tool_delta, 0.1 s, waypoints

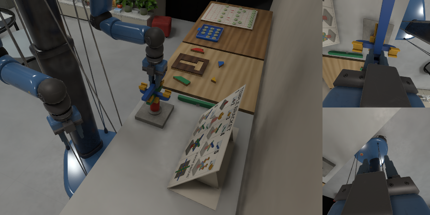R -307 662 486, 0 100 0, -81 0 -59, 46. L -17 644 770, 0 100 0, -92 0 40, 18. Base. Camera 842, 1 72 70, 100 -2 0

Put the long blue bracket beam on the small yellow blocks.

R500500500500500499500 L499500502500500500491 B500500500
